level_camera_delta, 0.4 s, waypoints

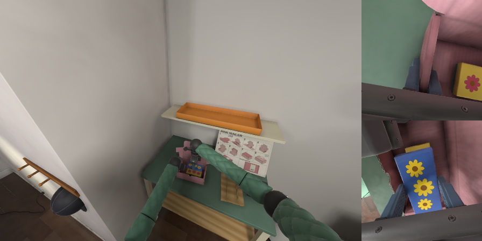R 106 797 665, 0 100 -1, 32 1 95, 55. L -8 883 711, 16 85 49, 95 0 -31, 9. Base. Camera 909, 0 51 86, 100 0 0

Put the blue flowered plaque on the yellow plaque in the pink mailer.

R500545500500500499490 L500504500501500500491 B500500500
